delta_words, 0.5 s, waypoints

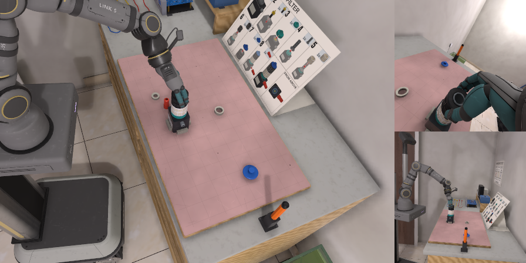R 16 693 570, 26 96 9, 38 -1 -92, 44, tips 13 8 105, 18 64 106, 3 64 105. Camera 856, 8 84 54, 100 -9 0

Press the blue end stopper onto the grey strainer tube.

R right 1 up 26 near 1 open 21t500491500i500514499m501513500
